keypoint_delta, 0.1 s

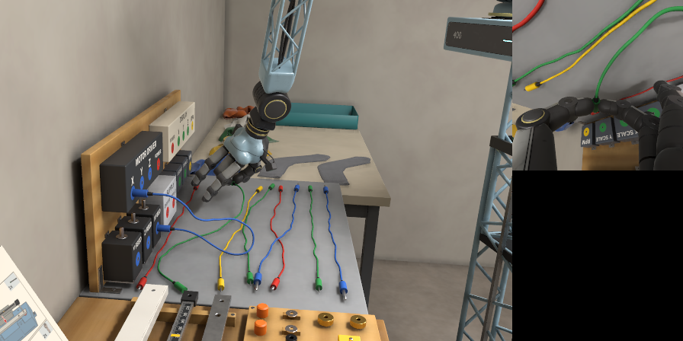R -52 467 1365, -35 88 31, -73 -5 -68, 5, tips 0 -17 158, 30 97 175, 0 11 161, -30 93 177. Base. Camera 529, 1 30 95, 100 -4 0

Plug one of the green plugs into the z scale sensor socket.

R511486501479500476491499479t500518487i500497501m500472479r500501499 B500500500
